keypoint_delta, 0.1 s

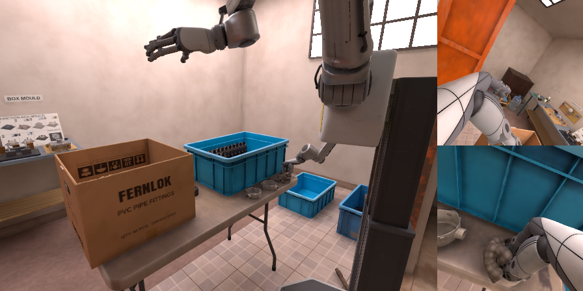R 431 585 1322, -21 97 -15, -62 -1 78, 0, tips 16 37 135, 25 53 135, 7 54 137, -11 47 60. L -151 -94 698, -73 37 58, 65 9 76, 104, tips 9 10 133, 25 -112 135, 7 -113 135, -11 -113 131. Base. Camera 612, 0 26 96, 100 1 0

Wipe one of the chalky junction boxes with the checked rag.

R502503507496500503502500496t506540481i494482492m498481488r500500500 L500500500 B500500500
